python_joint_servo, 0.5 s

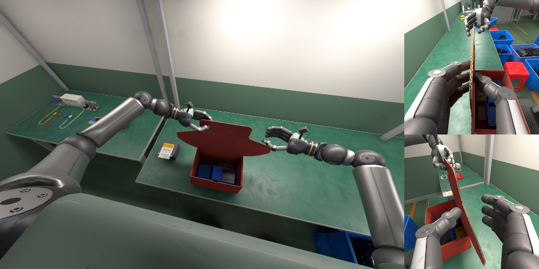R joints 13 41 -1 93 -70 20 118, 560 -203 1078, 35 90 -24, 93 -36 1, 36, tips 0 -28 145, 23 26 146, 0 26 147, -23 26 147. L joints 42 45 -42 91 -60 27 118, 559 80 1094, 5 -94 -34, -99 -1 -12, 0, tips 0 9 144, 23 -8 146, 0 -6 146, -23 -4 145. Torso joints 861. Base. Head 12 52. Camera 129 15 1581, 60 13 -79, 21 -98 0
right.servo_j([0.228, 0.716, -0.017, 1.625, -1.218, 0.344, 2.051])
right.gripper.move(0.036)
right.move_thumb(0.000, -0.028, 0.145)
right.move_index(0.023, 0.026, 0.146)
right.move_middle(0.000, 0.026, 0.147)
right.move_ring(-0.023, 0.026, 0.147)
left.servo_j([0.734, 0.788, -0.733, 1.585, -1.044, 0.473, 2.068])
left.gripper.move(0.000)
left.move_thumb(0.000, 0.009, 0.144)
left.move_index(0.023, -0.008, 0.146)
left.move_middle(0.000, -0.006, 0.146)
left.move_ring(-0.023, -0.004, 0.145)
torso.move(0.861)
base.move(0.000, 0.000, 0.000)
head.move(0.214, 0.908)

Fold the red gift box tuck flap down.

right.move_middle(0.000, 0.026, 0.146)
left.servo_j([0.598, 0.861, -0.690, 1.739, -0.867, 0.404, 1.852])
left.move_thumb(0.000, -0.010, 0.134)
left.move_index(0.023, 0.005, 0.140)
left.move_middle(0.000, 0.003, 0.141)
left.move_ring(-0.023, 0.003, 0.141)
